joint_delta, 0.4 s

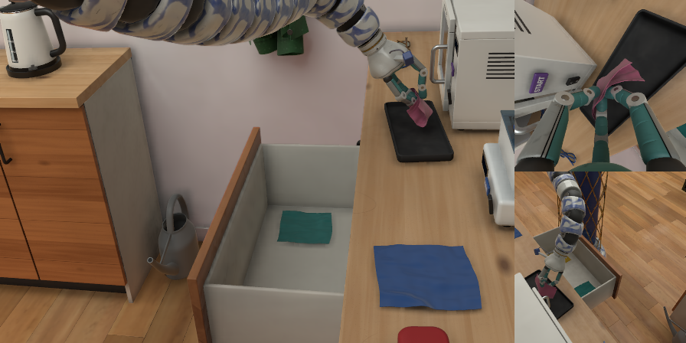R joints -9 21 -11 5 -46 -24 -104, 965 0 990, 48 -39 -79, -61 50 -61, 4, tips 0 -9 147, 8 8 147, -8 7 147. Torso joints 783. Camera -9 -840 1557, 47 73 -50, 81 -58 -8

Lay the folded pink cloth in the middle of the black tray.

R495497502508503495483496t500506498i500498500m500498500 T493
